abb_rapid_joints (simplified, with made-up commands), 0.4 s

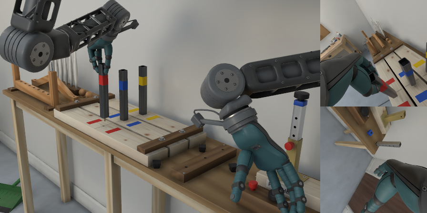R joints 0 44 -121 121 13 -104 154, -235 -246 197, -76 -11 -64, 45 -79 -41, 96, tips 15 -12 123, 21 106 124, 4 106 125, -13 107 122. L joints -20 17 -9 127 -22 -93 71, 363 318 258, -1 -1 -100, -51 -86 1, 20, tips 16 -28 124, 24 -63 125, 7 -63 125, -10 -43 55. Torso joints 611. Base. Camera -816 -217 565, 91 25 -33, 27 -96 1
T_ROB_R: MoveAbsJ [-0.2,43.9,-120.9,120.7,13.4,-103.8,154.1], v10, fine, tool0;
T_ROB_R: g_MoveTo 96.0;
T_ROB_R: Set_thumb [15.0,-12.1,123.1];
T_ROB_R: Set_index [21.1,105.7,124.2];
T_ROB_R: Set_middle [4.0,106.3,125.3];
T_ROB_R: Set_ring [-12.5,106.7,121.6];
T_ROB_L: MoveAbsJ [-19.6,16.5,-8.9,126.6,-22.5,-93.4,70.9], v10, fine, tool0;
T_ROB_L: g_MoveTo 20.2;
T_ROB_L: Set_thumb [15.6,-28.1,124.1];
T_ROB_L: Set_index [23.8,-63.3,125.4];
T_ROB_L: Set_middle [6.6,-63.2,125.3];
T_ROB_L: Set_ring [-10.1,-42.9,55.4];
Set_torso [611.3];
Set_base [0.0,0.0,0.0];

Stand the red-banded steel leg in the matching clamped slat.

T_ROB_R: MoveAbsJ [-0.2,43.9,-120.8,120.6,13.4,-103.8,154.1], v10, fine, tool0;
T_ROB_R: Set_thumb [14.9,-12.0,123.1];
T_ROB_R: Set_index [21.1,105.6,124.2];
T_ROB_L: MoveAbsJ [-19.2,16.5,-8.0,124.1,-22.4,-91.4,71.6], v40, fine, tool0;
T_ROB_L: g_MoveTo 5.1;
T_ROB_L: Set_thumb [17.4,-48.1,118.1];
T_ROB_L: Set_index [21.8,-52.9,122.4];
T_ROB_L: Set_middle [5.6,-53.0,121.3];
T_ROB_L: Set_ring [-10.1,-43.0,55.3];
